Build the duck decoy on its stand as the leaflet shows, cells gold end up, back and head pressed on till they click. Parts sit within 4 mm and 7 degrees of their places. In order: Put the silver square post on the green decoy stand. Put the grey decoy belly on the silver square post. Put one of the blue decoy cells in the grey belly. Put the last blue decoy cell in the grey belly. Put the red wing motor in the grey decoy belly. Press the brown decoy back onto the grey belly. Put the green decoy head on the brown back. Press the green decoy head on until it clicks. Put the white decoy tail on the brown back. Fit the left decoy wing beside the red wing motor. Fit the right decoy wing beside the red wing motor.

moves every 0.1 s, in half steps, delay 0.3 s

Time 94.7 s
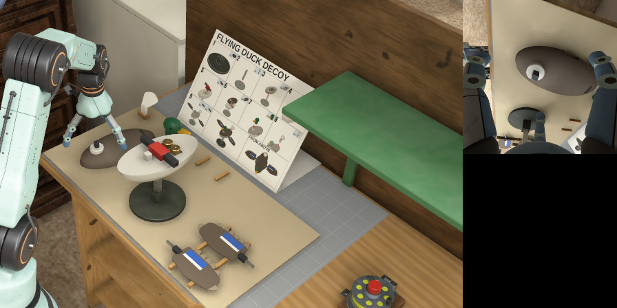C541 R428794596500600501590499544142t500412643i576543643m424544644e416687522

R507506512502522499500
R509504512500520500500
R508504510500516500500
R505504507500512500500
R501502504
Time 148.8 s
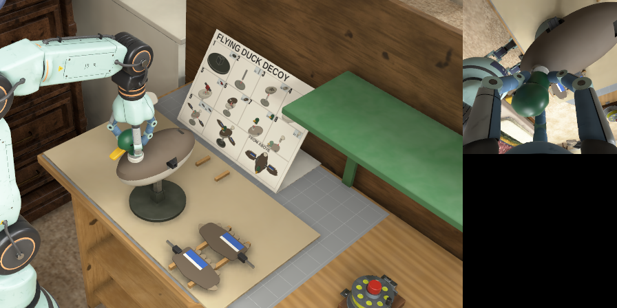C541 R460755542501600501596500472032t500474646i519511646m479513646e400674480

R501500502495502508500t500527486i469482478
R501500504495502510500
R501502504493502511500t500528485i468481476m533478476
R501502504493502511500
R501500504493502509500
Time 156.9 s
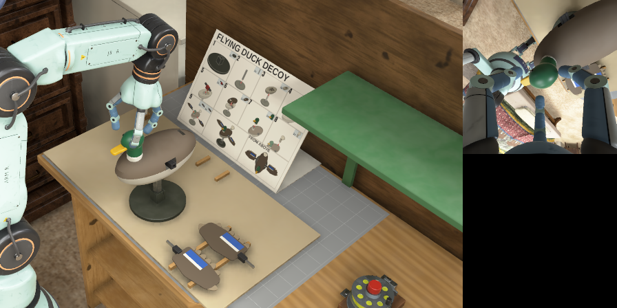C541 R459743541478597491592517465064t500460647i535520647m466520647e408675489

hold
R493496515497502492500
R483490536495506485500t500511497i486492496m513492496
R470486564492508473500t500503500i497498500m502499500
R460484589490510461500t500515496i481489494m519489494
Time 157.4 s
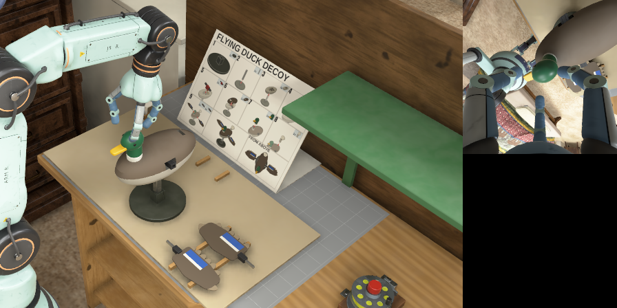C541 R458740543480598490592515464064t500460647i535520647m466520647e408675489

R456488607496510455500t500497502i504503502m496503502
R459496617504508452500
R466506619510504456500t500492502m490506503
R474518611514500463500i505502500
R485538599517496470500
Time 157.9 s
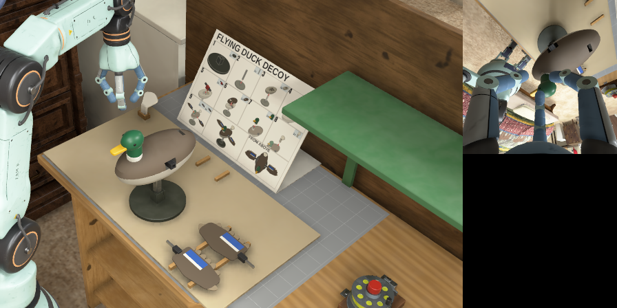C541 R450737567515598485588480456049t500466646i527516646m473516646e412677495

R492558590516494475500
R496574584516492479500
R500584583519490482500
R507588583521488486500
R509590584520488491500
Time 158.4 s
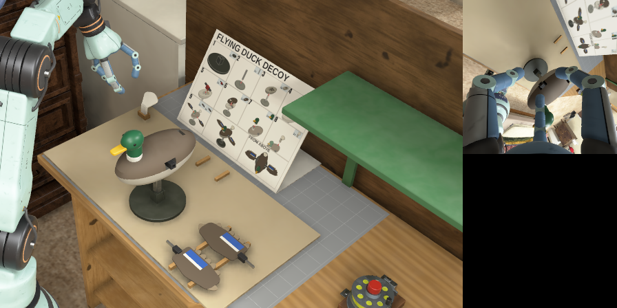C541 R446748595542591498581462455058t500463647i532518646m468519647e412681510

R509590584521486493500
R512590587521484493500
R517588588521484494500
R517588588523484498500
R517584583522482501500
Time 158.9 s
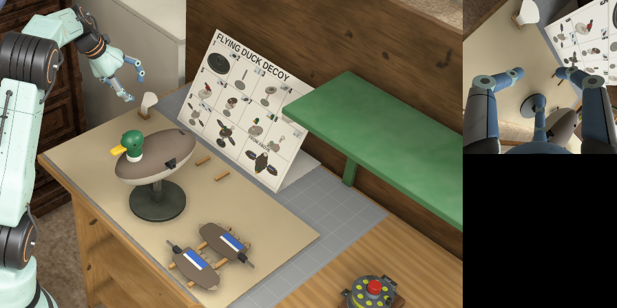C541 R448772619550584520582461457058t500463647i532518646m468519647e412689526

R518574574518484502500
R515556554513488502500
R514538533509492501500
R509518514
hold
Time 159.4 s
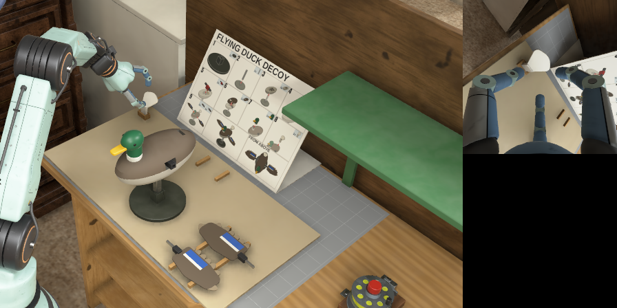C541 R451792641546579540587468463058t500463647i532518646m468519647e415700540

hold
hold
hold
R504500499
hold
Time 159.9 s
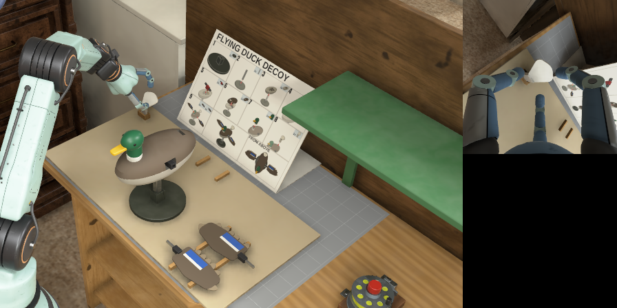C541 R452794643545579542588469464058t500463647i532518646m468519647e416702542

hold
hold
R506508506501500502500
R510514511499500503500
R516522515499500503500
R517528517499500503500
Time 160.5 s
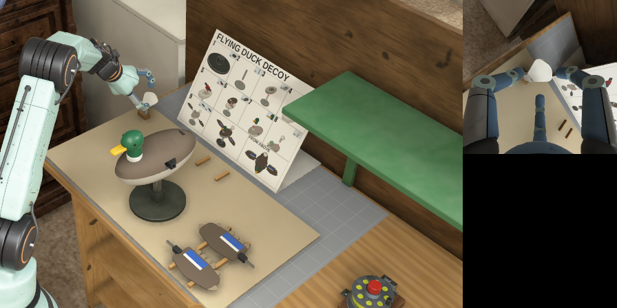C541 R453794643545579542588469464058t500463647i532518646m468519647e417702542

R514524514
R508514510
R503506503
hold
hold
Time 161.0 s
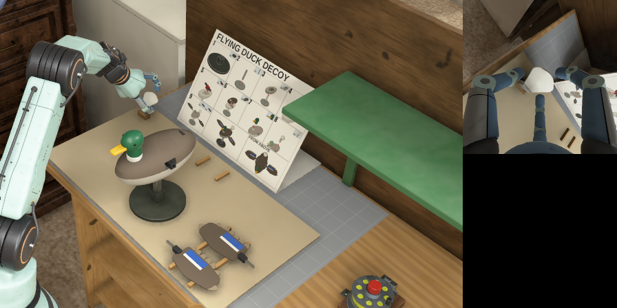C541 R457800647544580541589470464058t500463647i532518646m468519647e418707546

Rt500505500i496498500m504497500
hold
Rt500505500i496498500m505497500
Rt500505500i496498500m505497500
Rt500505500i496498500m505497500
Rt500505500i496498500m505497500
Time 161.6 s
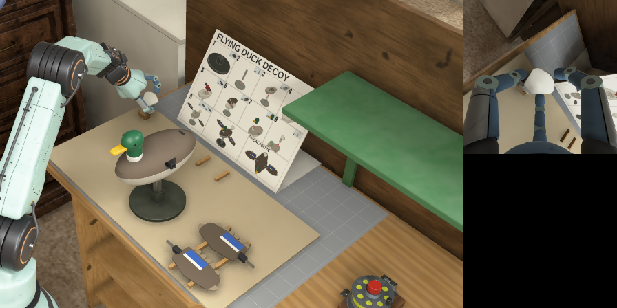C541 R457800647544580542588470464049t500468647i529516646m472516647e419707546

Rt500499500i496498501m501500500
Rt500504499i496498499m505497498
Rt500509497i490494496m512493495
Rt500515495i485491493m517490492
Ri485491493m518490492
Rm517490492
hold
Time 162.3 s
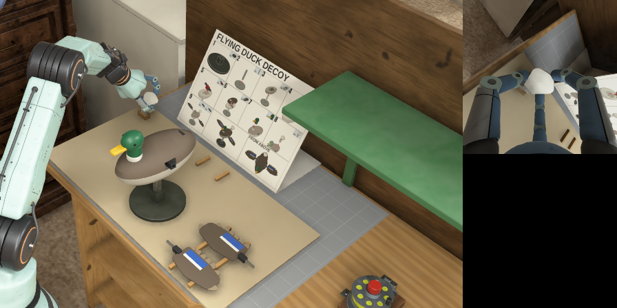C541 R457800647544580542588470464040t500472647i525514646m476514647e419707546

Rt500513495
Rm516490493
hold
hold
hold
R498500501
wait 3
R500494500
R502484499
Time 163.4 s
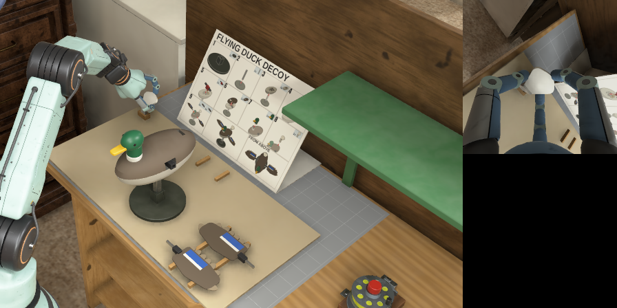C541 R457800647544580542588470464040t500472647i525514646m476514646e418707546

R506470494
R514456484499500503500
R528442466496500506500
R544430450494500506500
R551422435495500508500
R553420428497500510500
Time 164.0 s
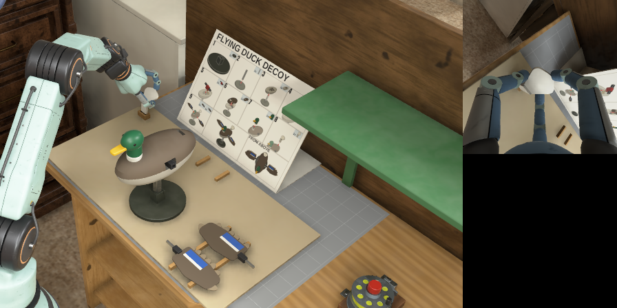C541 R459792645543581541589471464040t500472647i524514646m476514646e419702541

R553416423497502510500
R549418425497502510500
R544418427499500509500
R539418426503500508500
R536422423504500505500
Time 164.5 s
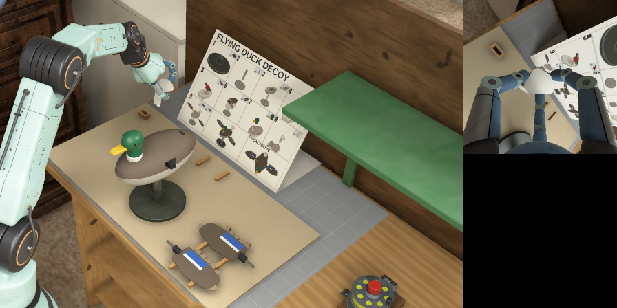C541 R472771626536585539591477465040t500472647i524514646m476514646e422689522

R535432419506500504500
R534452413508500504500
R533470403511500500500
R530486394514500497500
R524498391515502495500
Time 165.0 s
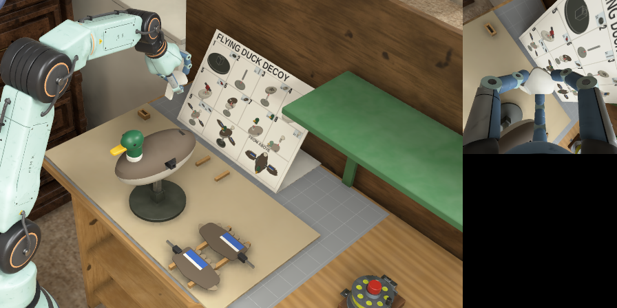C541 R482750604531585543592484464040t500472647i524514646m476514646e418680502

R520502397514504491500
R515502412513504489500
R508502435510502492500
R505500460506502494500
R502502482
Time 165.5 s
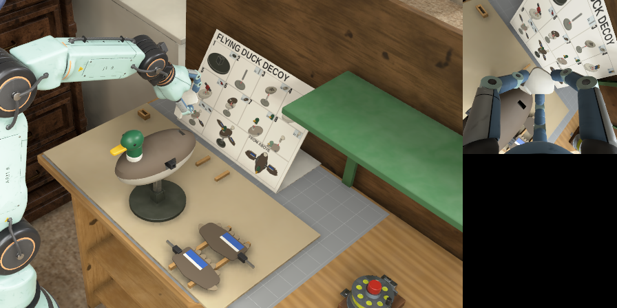C541 R489748576536576554591484461040t500472647i524514646m476514646e404675485

Ri485491493m515489493
hold
hold
R500504500
R500508500
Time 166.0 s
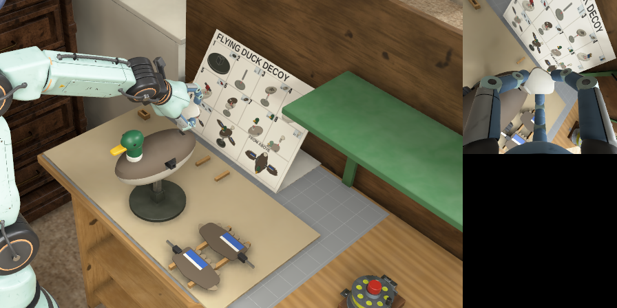C541 R490748568540572556590482459040t500472647i524514646m476513646e400674483

R500510500
R500510500
R500508500
R500506500
R501504497
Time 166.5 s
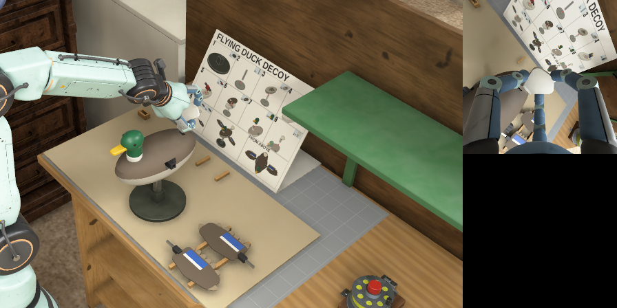C541 R490749568540573556590482459040t500472647i524514646m475513646e401674483

hold
R501500497i486491494m516491494
R501500497
R500500500497500497500
R499502503496500495500
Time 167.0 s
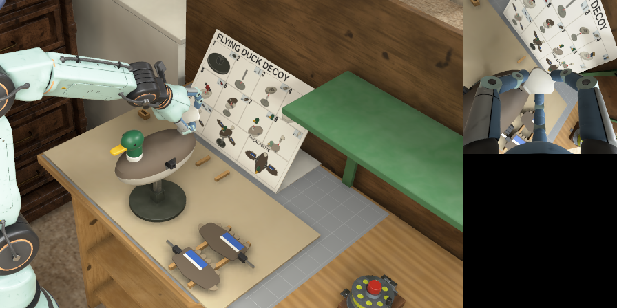C541 R490751568540573556590482459040t500472647i524514646m475513646e401674483

R497502503494500496500
R495504504492500495500
R494504506490500491500
R494504506490500489500
R494502506490500491500
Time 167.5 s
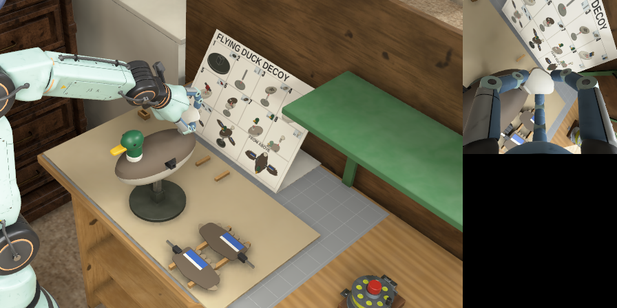C541 R490751568542573553589478460040t500472647i524514646m475513647e401674483

R496500506494500494500
hold
R498500501
hold
hold
